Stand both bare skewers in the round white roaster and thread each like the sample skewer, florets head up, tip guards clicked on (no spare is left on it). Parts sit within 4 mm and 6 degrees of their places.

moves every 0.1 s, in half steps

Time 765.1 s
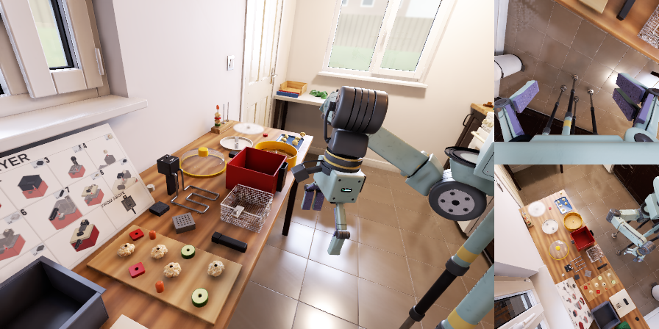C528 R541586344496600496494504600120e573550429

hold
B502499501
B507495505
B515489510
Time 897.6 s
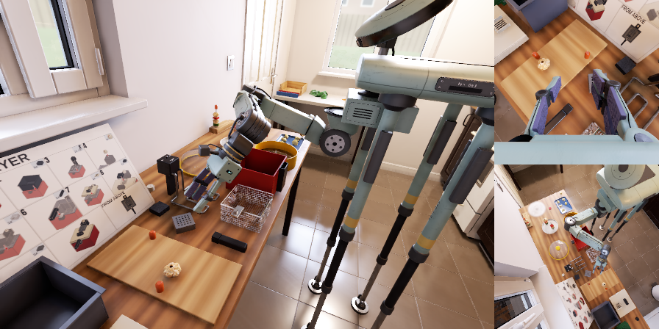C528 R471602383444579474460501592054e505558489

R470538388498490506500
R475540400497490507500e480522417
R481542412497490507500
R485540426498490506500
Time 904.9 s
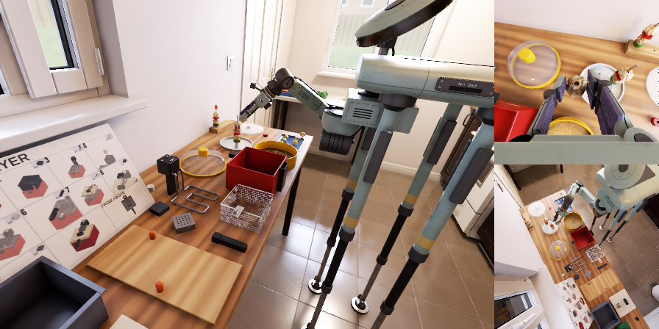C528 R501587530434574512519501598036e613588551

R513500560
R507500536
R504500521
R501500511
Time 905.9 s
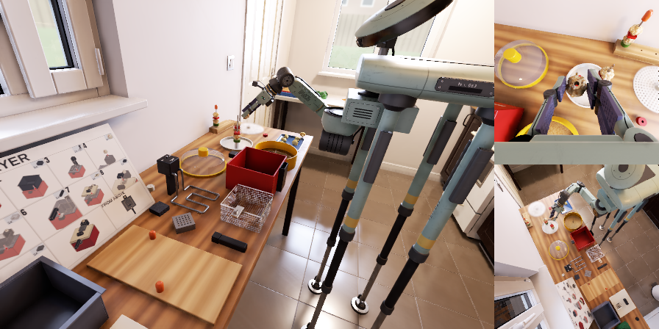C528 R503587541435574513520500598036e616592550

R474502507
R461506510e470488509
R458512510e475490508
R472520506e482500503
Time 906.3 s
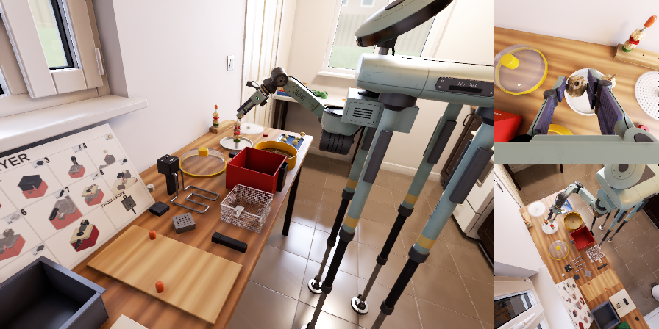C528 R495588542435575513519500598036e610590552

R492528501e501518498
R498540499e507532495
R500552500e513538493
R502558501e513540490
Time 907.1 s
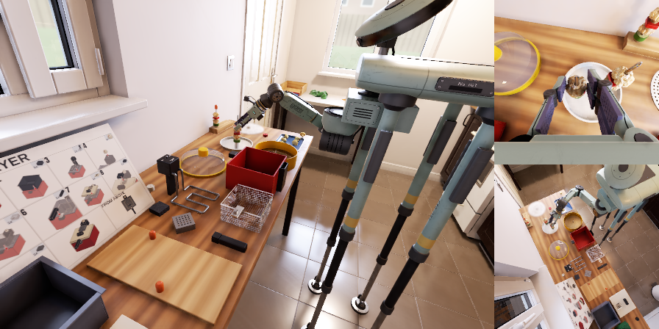C528 R494605542434574513520500598036e613602549

R500502500
hold
hold
R500500500500500500510
hold
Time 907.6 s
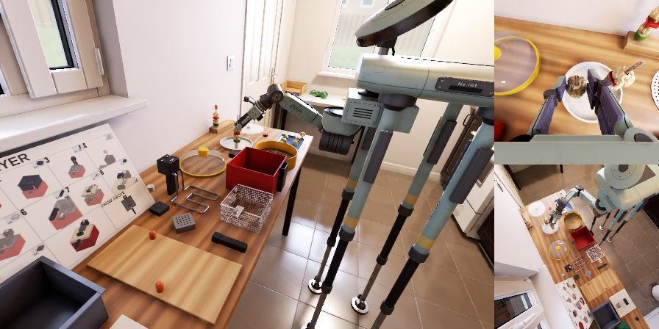C528 R494606542435574513520500598037e613602549

hold
hold
hold
hold
R507490498
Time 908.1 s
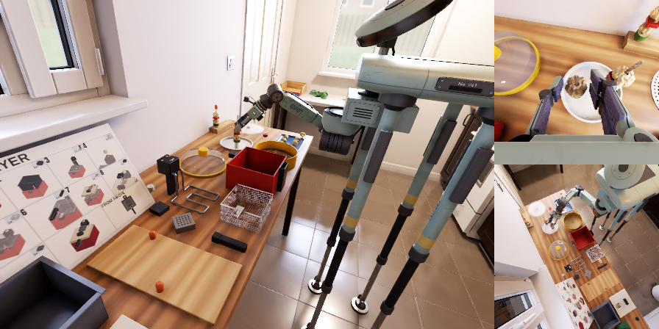C528 R494606542435574513520500598046e613602549

R517476495
R533458491
R542442483
R534438461498498499500
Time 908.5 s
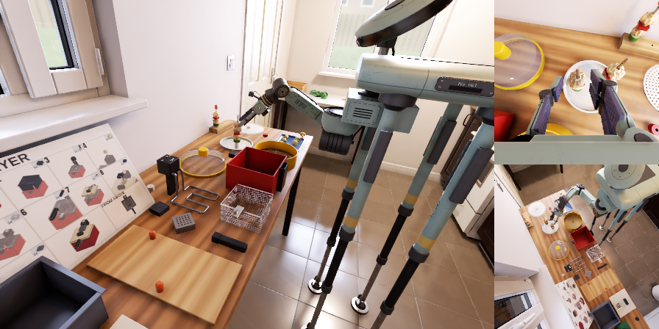C528 R501597540434574513520500598046e616598549

R519442438498494499500e497450507
R495460414500490500500e474450513
R473478393500488500500e448456520
R457492385500486500500e424452521
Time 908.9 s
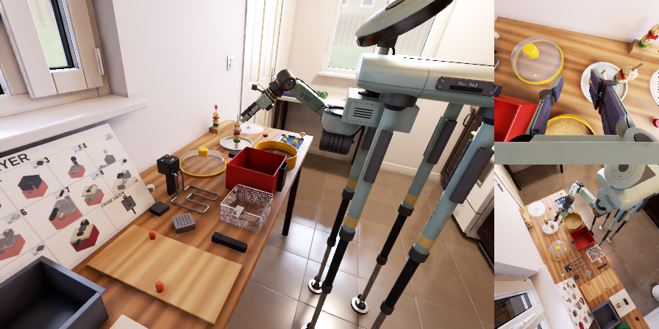C528 R501587522434575509514500599046e611588552

R450500387500488500500e411450518
R448504386500488500500e399452513
R451504386499488502500e400452506
R452506384499488502500
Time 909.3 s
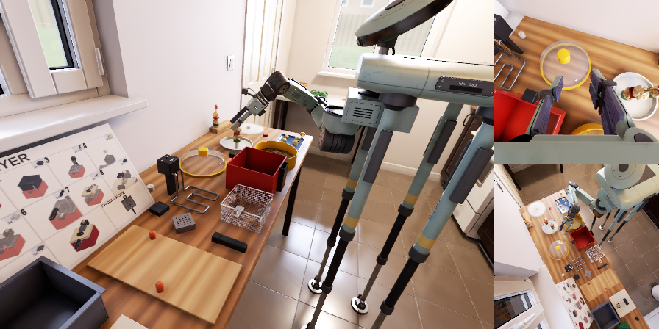C528 R491588500434575504506500600046e590576555

R454506385500488500500
R455506384500486500500
R456506382499486502500e386456469
R461508386497488500500e392456459
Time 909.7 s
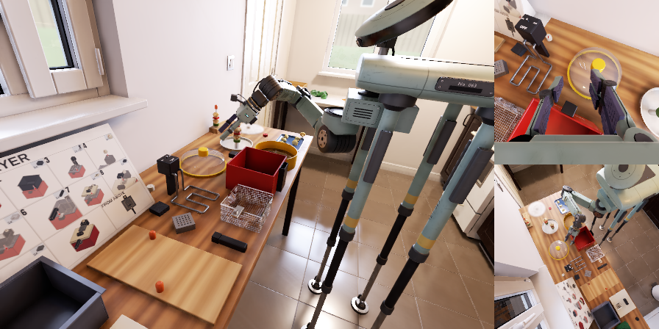C528 R481589471434575497496500600046e564566550

R464508383499488502500e389460449
R464508383499486502500e393468442
R465510379499486502500e395472433
R469512380500486500500e400478427
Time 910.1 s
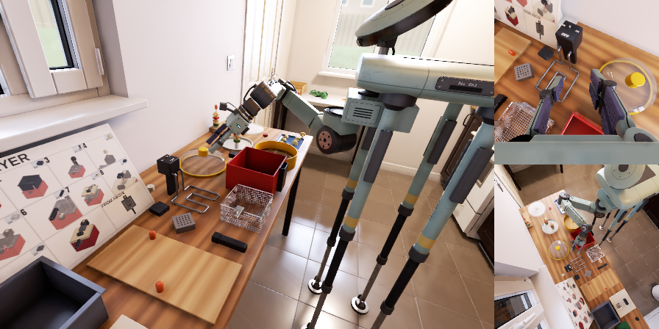C528 R473591445434575491486500599046e540557536

R472512379500486500500e408482420
R473510378499486502500e416484416
R478512381499486502500
R480514378499484502500
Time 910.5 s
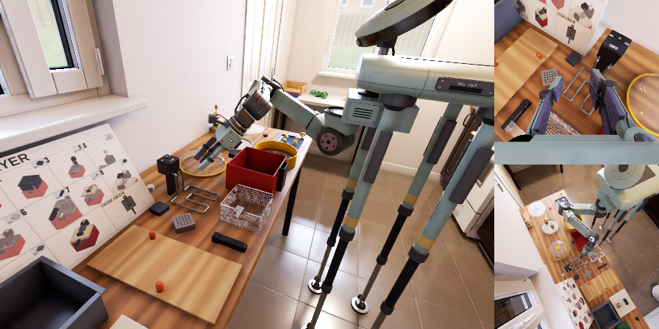C528 R468594419435575484476500597046e521554517

R484516377500484500500
R487518376498486499500
R489518377497486500500e452504404
R489522377499486502500
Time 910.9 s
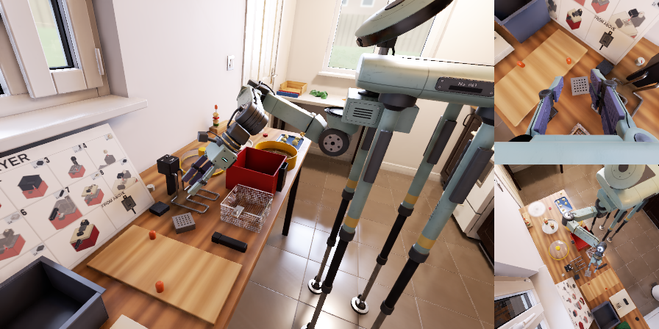C528 R465598391438575477466500594046e509554496

R490526379500488500500
R489530380500488500500
R488534382499486502486e475526400
R486538391499486502500e484524412
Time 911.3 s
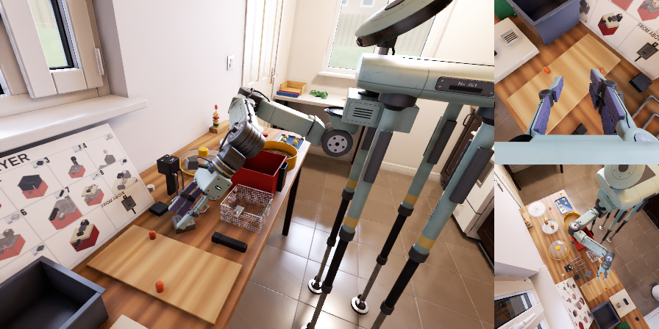C528 R464604365440575472457500590046e502558473

R486542403499488502500
R486542419499488502500
R486540435498490499500
R488530454498492499500
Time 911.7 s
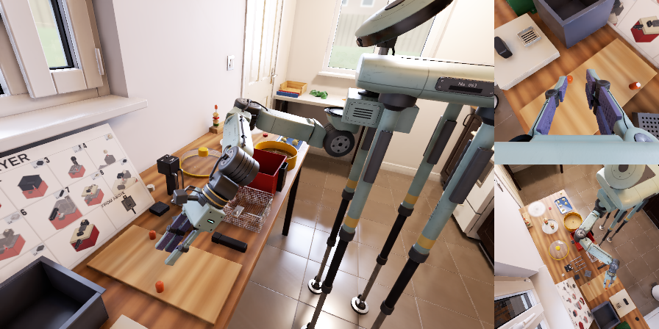C528 R462613346442575467450500587032e500565457

R491520472
R493512487499498502500
R495508493
hold
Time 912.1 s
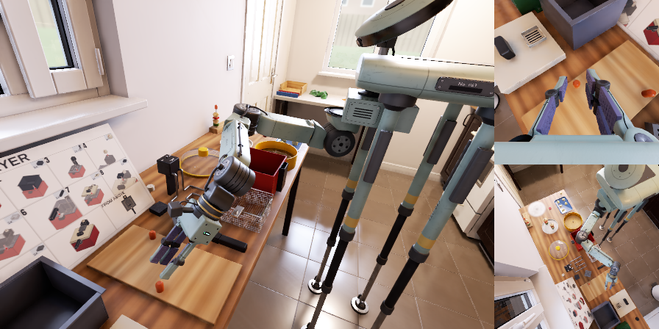C528 R460616341443574465448500585032e500567453

hold
R500500500
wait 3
R497508500500500500497
R494518498
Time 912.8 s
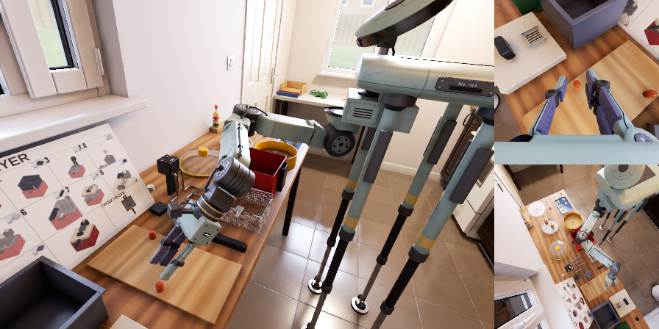C528 R460616341443574465448500585032e500568453

R492534494
R489542491e499516489
R488540493
R491530495
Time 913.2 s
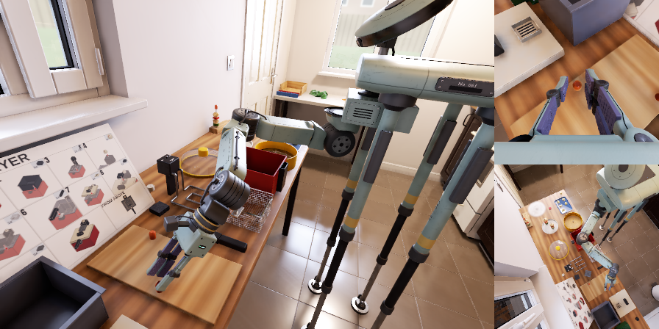C528 R458624340443574465448500585029e500571451

R497520497
R500510500
R500504500
hold
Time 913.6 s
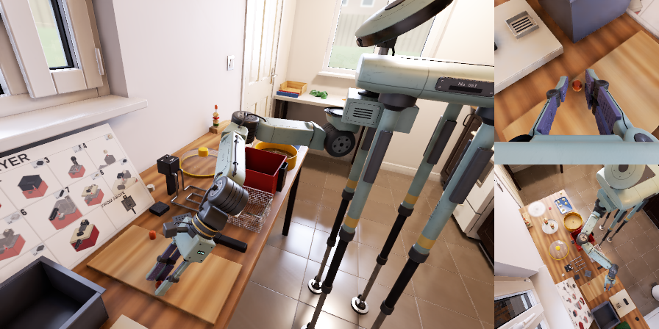C528 R458627339443574465448500585029e500573451

R500500500500500500471
hold
hold
hold
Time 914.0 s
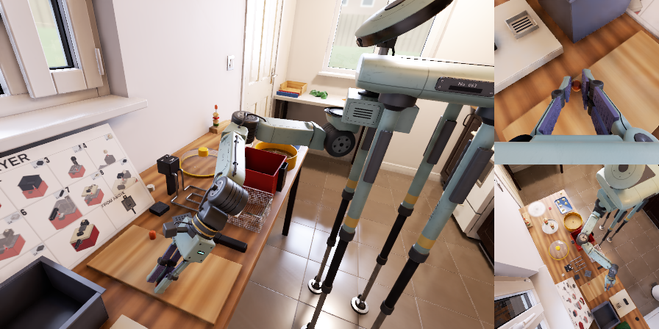C528 R457627339443574465448500585018e500573451

hold
hold
hold
hold
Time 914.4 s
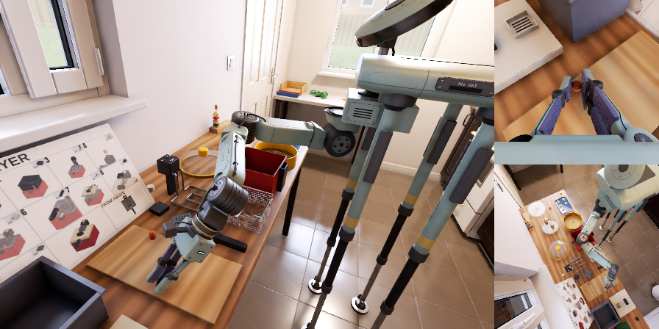C528 R457627339443574465448500585017e500573451

hold
hold
R502488501
R502472504500504500500
R501446514500510500500
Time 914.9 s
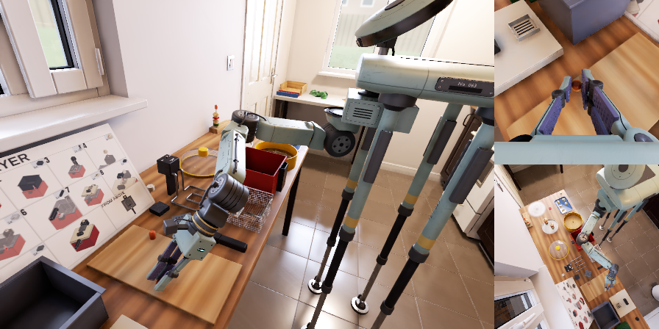C528 R458625340443574465448501586017e500572451

R504426527501514498500
R507414549501518498500e507446526
R509418569502520501500e509442543
R511434588500520500500e508452563
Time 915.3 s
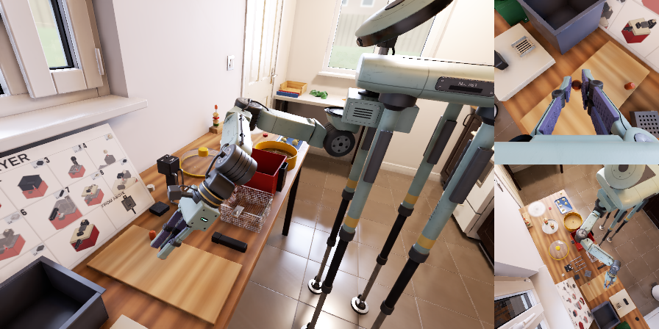C528 R459609348439574472458501591017e501561457

R513446608500520500500e511458581
R515462621501520498500e514466594
R517474625501520498500e518474595
R519482626501520498500e519492598
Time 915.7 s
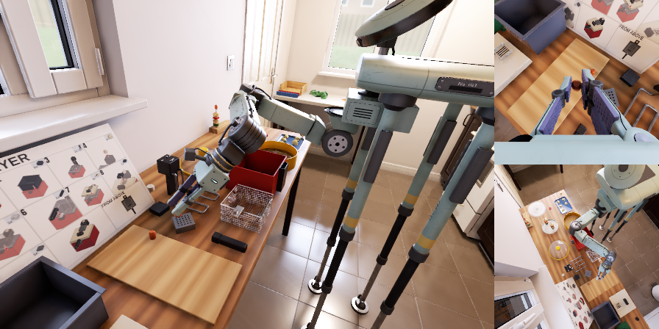C528 R462598375435574481473501596017e504554476

R519484626501520498500e517514596
R520484627501520498500e523514596
R522484626501520498500e534502595
R525484625503520500500e544492595
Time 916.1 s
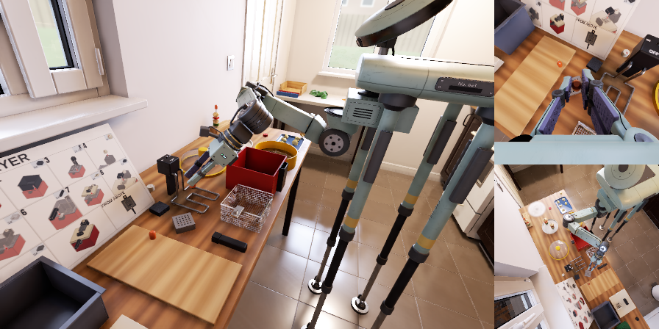C528 R466594402434574491487501599017e509556498

R526484624503520500500
R527486625501520498500
R529488624501518498500
R530486625500520500500e575502589
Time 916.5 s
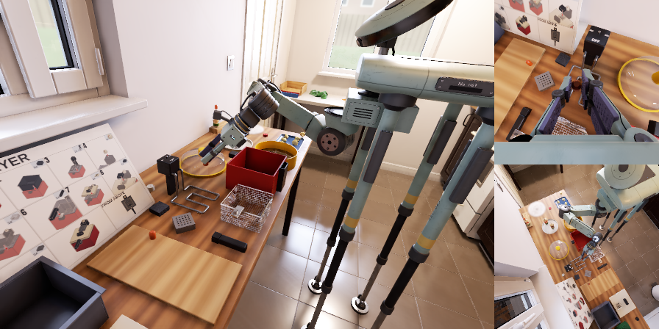C528 R472591429433574500501500600017e521556518

R533486625500520500500e590490586
R534488623501520498500e594496581
R535488621501520498500e593512576
R537490620501520498500e597522571
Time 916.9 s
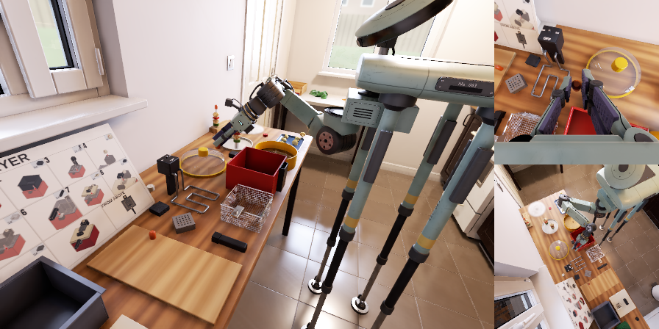C528 R479587455433574510515501599017e540556536

R540490622500520500500e605530564
R540490620500518500500e607536556
R541490621501518498500e610538548
R542492619501520498500e609540540
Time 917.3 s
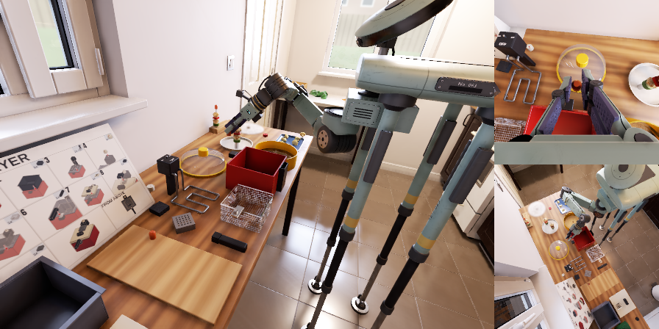C528 R488585482435574519528501596017e564564549

R545492622500520500500e613546529
R541494621500518500500e610548520
R537496623500518500500e606550512
R530498625501518498500e593544503
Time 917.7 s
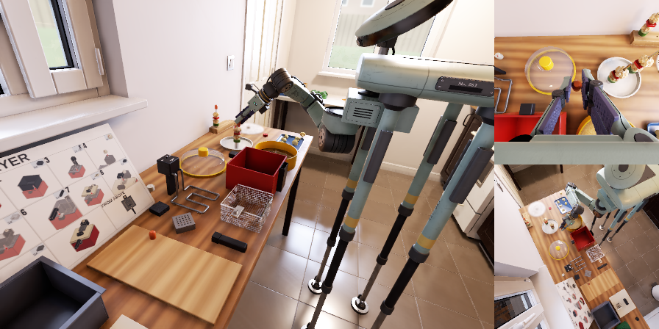C528 R497584509439574527541501591017e588575555

R525498621501518498500e579536497
R520502619500514500500e568540493
R512504613502508501500e556542491
R504508609e546536491
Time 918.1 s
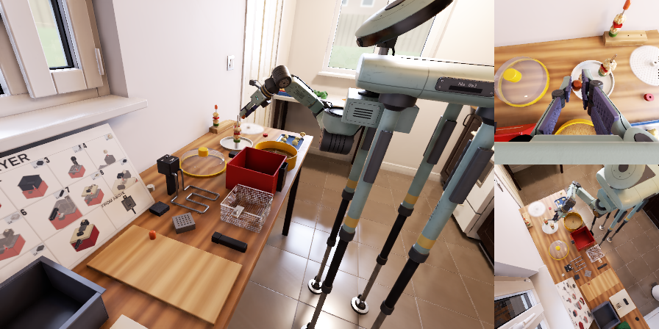C528 R501584535442574533550501587017e603585554

R500508605
R496508594
R491510581
R492508558
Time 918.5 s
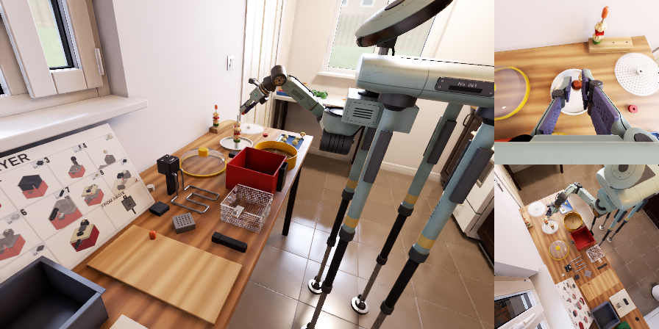C528 R500586553442574533550501587017e608590552

R493504538
R496502520
R497502510
hold
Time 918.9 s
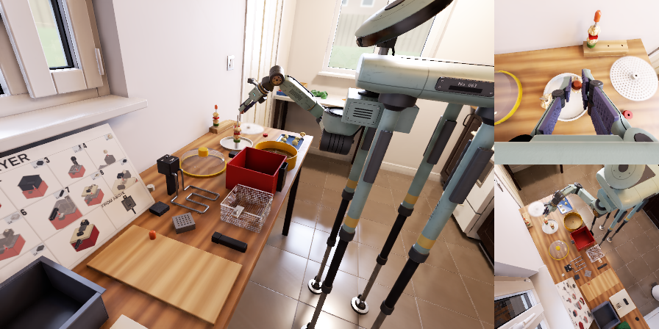C528 R499587561442574533550501587017e608592552

hold
hold
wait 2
R489502507
R479504514
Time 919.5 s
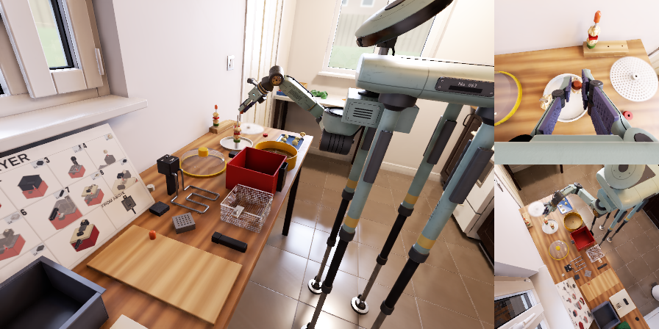C528 R498587562442574533550501587017e608592552

R476510514
R480518512
R489524507
R496526502
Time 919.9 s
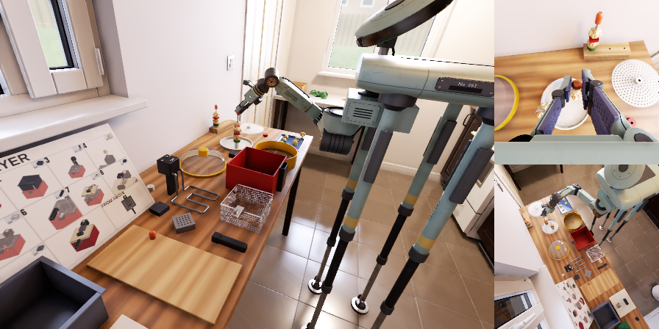C528 R494590564442574533550501586017e605593553

R500524500
R500522500
R501520498e505506497
R500524500e507506498
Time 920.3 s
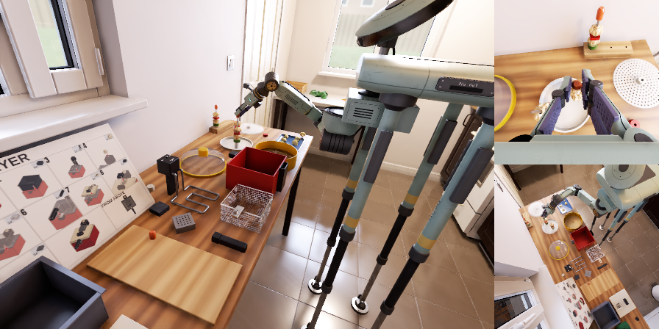C528 R494594564441573534550500586017e606596552

R499524502
R497524500
R497524500
hold
hold
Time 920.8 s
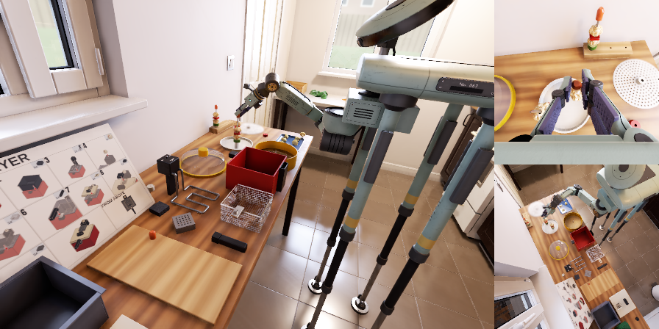C528 R494594564440572534550500586017e607596552

R497516500
R497510500
R497502500
R498496499
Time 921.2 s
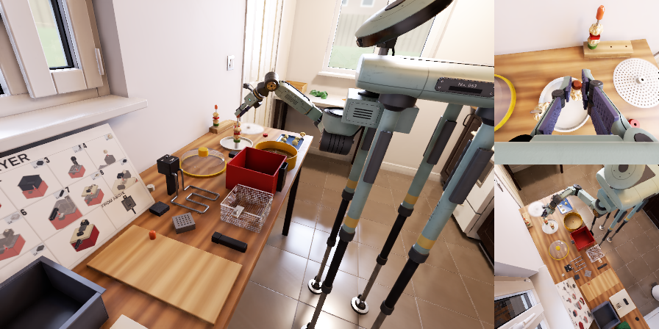C528 R493594564441574534550500586017e606595552

R500494500
R500494500
hold
hold
R500504500
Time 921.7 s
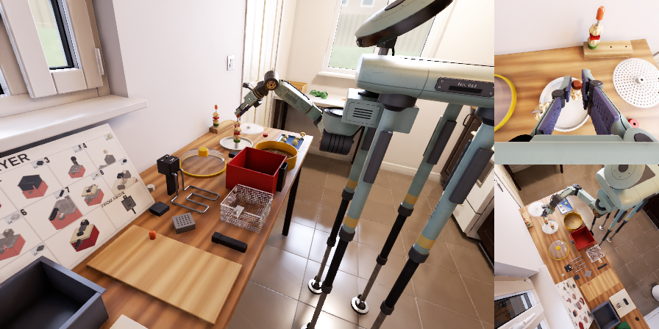C528 R493593564442574533550500587017e606594553

R500508500500500500510
hold
hold
hold
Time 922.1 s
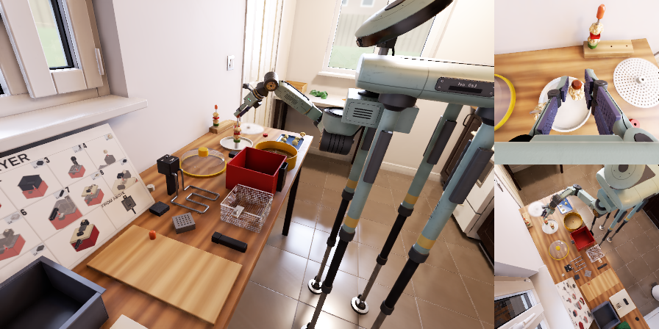C528 R493594564442574534550500587027e606595552

hold
hold
R504488498
R505472494
R508456481
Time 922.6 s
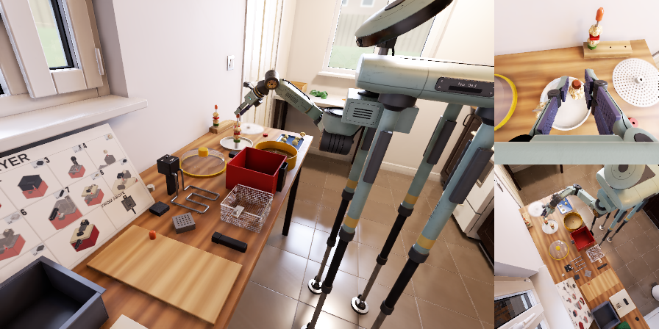C528 R494591563442574534550500586027e606593553

R505448463498500499505
R491456431498496499500
R477476401500492497500e462460508
R468496387500492497500e451460507
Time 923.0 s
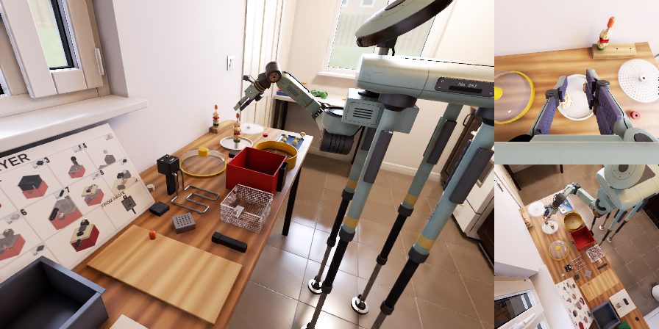C528 R493583552442575532548501587032e601585554

R463508377500494497500
R463514377498492499500
R461514376497492497500
R462516379498492496500e411462495
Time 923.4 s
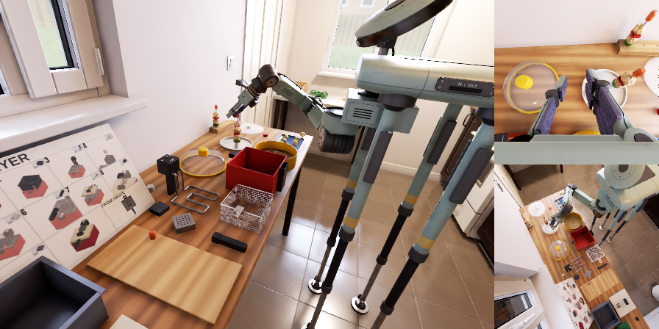C528 R485584523441576528543500590032e585578555

R460516375500492497500
R463516377498492499500
R462516379497492497500
R462516379497490497500
